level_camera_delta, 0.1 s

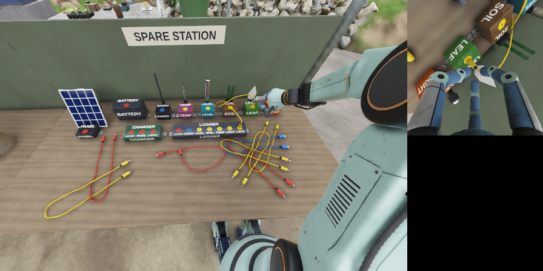R 287 461 542, -33 68 65, -31 -73 61, 22, tips 0 -18 147, 17 10 147, -17 9 147. Base. Head -3 54. Camera 582, 0 81 58, 100 0 0

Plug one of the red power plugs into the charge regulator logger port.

R499480480496487485498t500500500i499500500m501499500 B500500500 E500499
